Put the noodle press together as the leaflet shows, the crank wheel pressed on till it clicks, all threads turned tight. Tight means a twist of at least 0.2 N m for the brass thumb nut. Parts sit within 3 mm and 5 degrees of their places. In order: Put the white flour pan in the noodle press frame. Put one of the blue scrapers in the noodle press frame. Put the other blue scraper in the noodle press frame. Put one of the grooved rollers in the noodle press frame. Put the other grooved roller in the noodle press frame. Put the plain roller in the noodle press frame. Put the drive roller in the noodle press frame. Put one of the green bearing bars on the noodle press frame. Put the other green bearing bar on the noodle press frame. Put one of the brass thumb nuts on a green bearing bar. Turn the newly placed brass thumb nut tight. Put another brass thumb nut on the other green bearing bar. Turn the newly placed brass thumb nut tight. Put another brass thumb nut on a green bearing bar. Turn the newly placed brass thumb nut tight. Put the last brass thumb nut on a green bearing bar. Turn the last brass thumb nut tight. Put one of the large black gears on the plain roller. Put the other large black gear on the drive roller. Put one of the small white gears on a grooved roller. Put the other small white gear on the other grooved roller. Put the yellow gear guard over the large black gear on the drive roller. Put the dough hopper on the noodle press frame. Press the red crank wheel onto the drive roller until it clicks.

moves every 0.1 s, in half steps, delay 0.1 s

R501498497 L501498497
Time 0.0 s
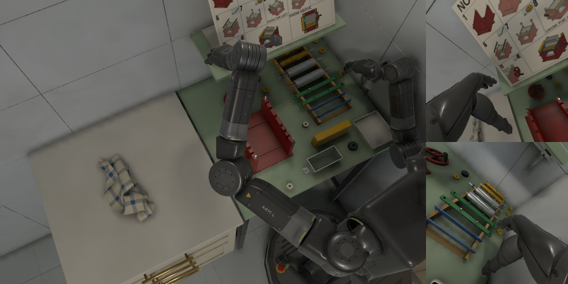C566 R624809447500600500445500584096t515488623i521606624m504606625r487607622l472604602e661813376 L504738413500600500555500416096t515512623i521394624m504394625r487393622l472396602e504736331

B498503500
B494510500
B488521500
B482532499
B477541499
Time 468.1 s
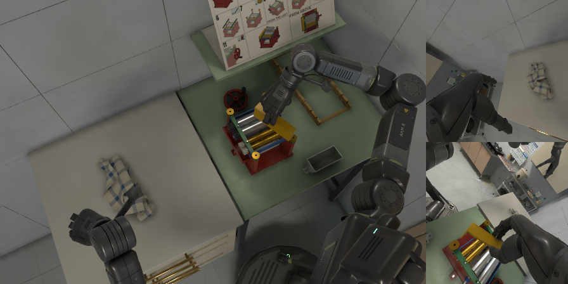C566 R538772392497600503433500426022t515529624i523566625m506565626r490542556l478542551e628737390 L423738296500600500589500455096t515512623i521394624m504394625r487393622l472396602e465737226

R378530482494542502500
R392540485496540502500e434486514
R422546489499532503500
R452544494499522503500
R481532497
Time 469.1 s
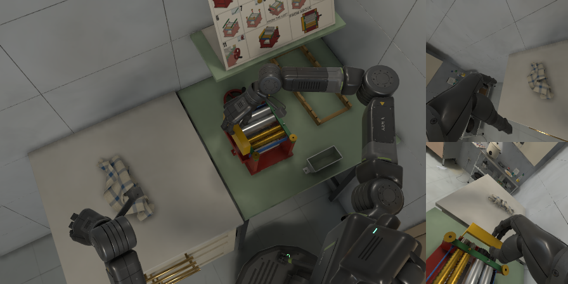C566 R510783389496600499411496454022t515529624i523566625m506565626r490542556l478542551e609734395 L424738296500600500589500455096t515512623i521394624m504394625r487393622l472396602e465737226

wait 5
R503496497
hold
hold
hold
R500502500497502499500
R500506504495504498500
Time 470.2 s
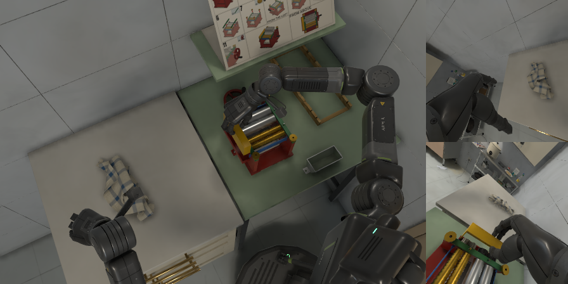C566 R511783389496600499411496454022t515529624i523566625m506565626r490542556l478542551e610734395 L423738296500600500589500455096t515512623i521394624m504394625r487393622l472396602e465737226

R498510505492502497500
R498510505492500497500
R498510501495500498500
R502510499
R501510497
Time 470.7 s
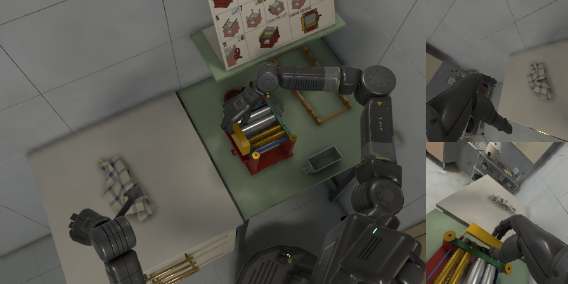C566 R510787390498600494411495455022t515529624i523566625m506565626r490542556l478542551e608735395 L423738296500600500589500455096t515512623i521394624m504394625r487393622l472396602e465737226

R501508497
R499508498
R501510497503500501500t500507499m499495498r499501500
R502516495505500502500
R506518493508500503500
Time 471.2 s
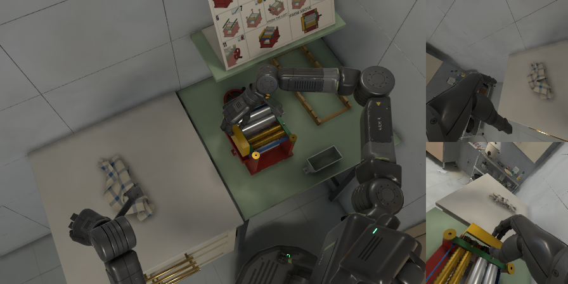C566 R510789390498600494411496455022t515528624i523566625m506565626r490542556l478542551e607736395 L423738296500600500589500455096t515512623i521394624m504394625r487393622l472396602e465737226

R508520492508500503500
R506518493506500504500
R504518494
R503514497503500501500
R503508497503500501500
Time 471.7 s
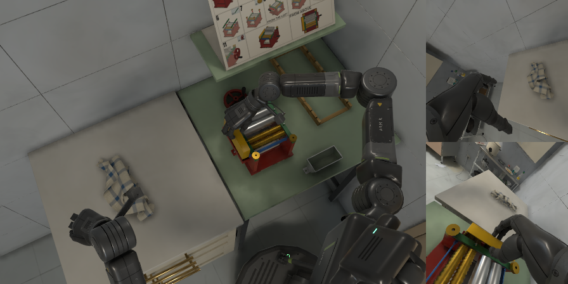C566 R511795390495600499411496455022t515528625i523565625m505565625r489543556l478542551e610737395 L424738296500600500589500455096t515512623i521394624m504394625r487393622l472396602e465737226

hold
hold
hold
hold
R501498497500500496500
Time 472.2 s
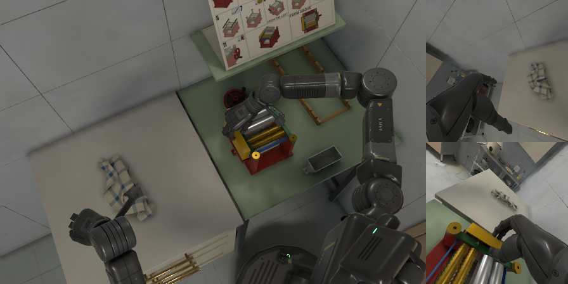C566 R511796389495600500411496455022t515528625i523565625m505565625r489543556l478542551e610737395 L423738296500600500589500455096t515512623i521394624m504394625r487393622l472396602e465737226

R498500496501500493500
R498502496
R500504496501498497500
R501506497
R501504497
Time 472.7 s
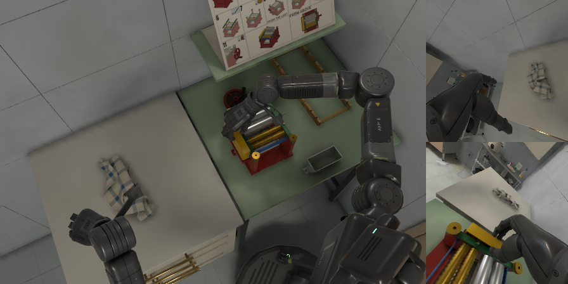C566 R511797389498600501411499455022t515528625i523565625m505565625r489543556l478542551e608737395 L423738296500600500589500455096t515512623i521394624m504394625r487393622l472396602e465737226

hold
R501498497
R501498497
hold
hold
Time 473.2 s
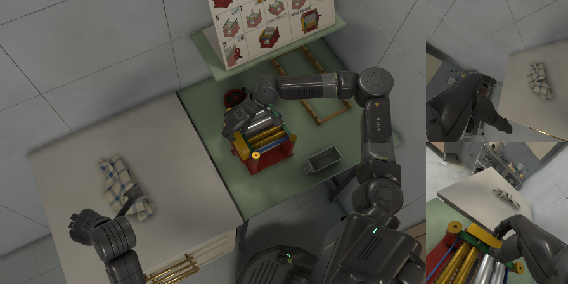C566 R511798389499600501411499454022t515528625i523565625m505565625r489543556l478542551e608737395 L423738296500600500589500455096t515512623i521394624m504394625r487393622l472396602e465737226

hold
Rt500506499i500497500m500497499
Rt500502500i500499500m500499500
Rt500499500i500501500m500501500
Rt500499500m500501500
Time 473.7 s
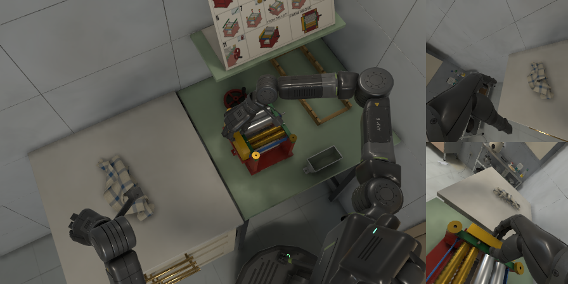C566 R511798390499600501411499454023t515527625i524566626m505565626r489543556l478542551e608737395 L423738296500600500589500455096t515512623i521394624m504394625r487393622l472396602e465737226

Rt500498500i500502500m500502500
Rt500497500i500503500m500503500
Rt500496500i500504500m500505500r500498503l501498502
Rr501497504l500499503
Ri500502500m501502500r500498507l501498506
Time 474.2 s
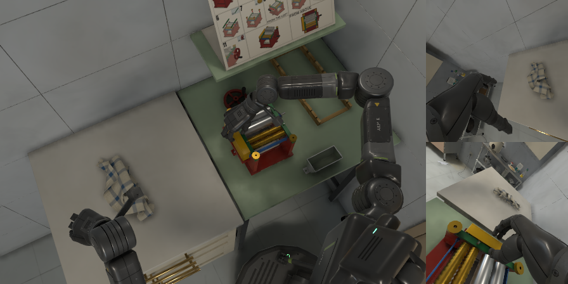C566 R511798389499600501411499454030t515524625i523569626m506569626r490542557l478541552e608737395 L423738296500600500589500455096t515512623i521394624m504394625r487393622l472396602e465737226

hold
Rr500500504l500500502
Rl500500502
Rr500500502
hold
Rl501500501
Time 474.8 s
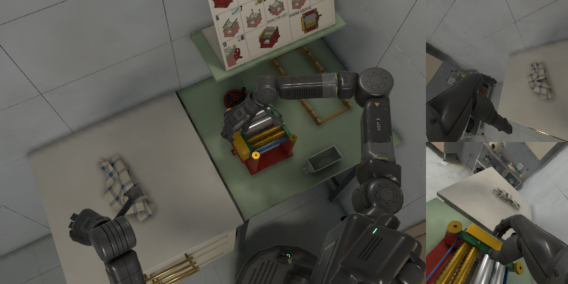C566 R511798390499600501411499454034t515522625i524571626m506571626r490540565l478539558e608737395 L423738296500600500589500455096t515512623i521394624m504394625r487393622l472396602e465737226

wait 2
R501484497
R501472497
R501464497
R500466496
R500478496
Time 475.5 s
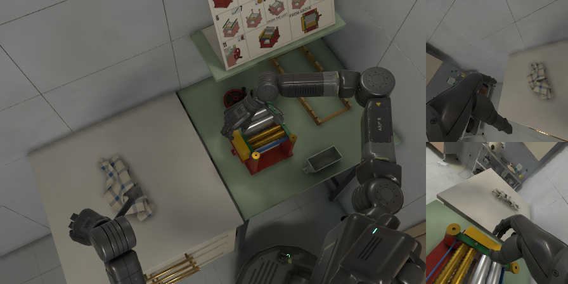C566 R511793389498600501411499454034t515522625i524571626m506571626r490540566l479539559e608736395 L423738296500600500589500455096t515512623i521394624m504394625r487393622l472396602e465737226

R501490497
hold
R501496497
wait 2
B502503495
B507513482
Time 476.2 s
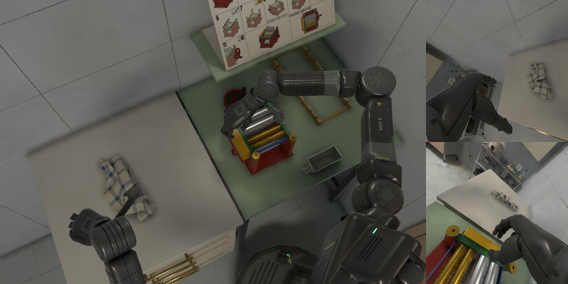C566 R511792389499600501411499454034t515522625i524571626m506571626r490540566l479539559e608736395 L423738296500600500589500455096t515512623i521394624m504394625r487393622l472396602e465737226

B514527463
B521539447
B525545439
B525545439
B521539447
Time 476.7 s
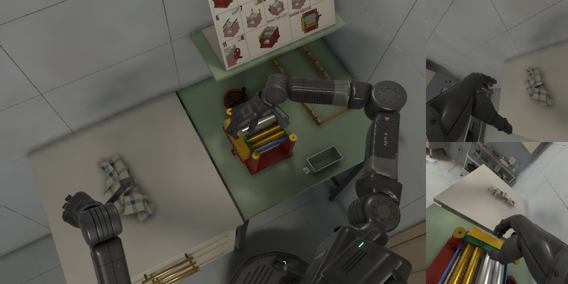C566 R516791387499600501406499467034t515522625i524571626m506571626r490540566l479539559e612736380 L416737308500600500582500443096t515512623i521394624m504394625r487393622l472396602e446737232

B515528461
B508514480
hold
hold
hold
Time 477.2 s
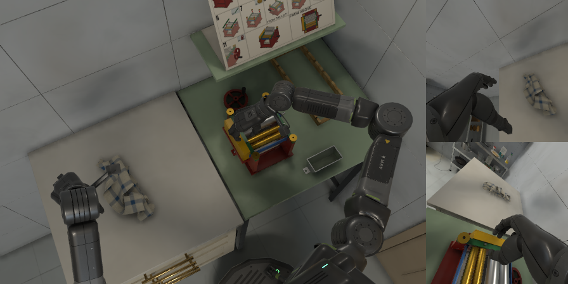C566 R518792386499600501402499479034t515522625i524571626m506571626r490540566l479539559e615736366 L410738319500600500575500433096t515512623i521394624m504394625r487393622l472396602e432737240

hold
hold
hold
hold
hold
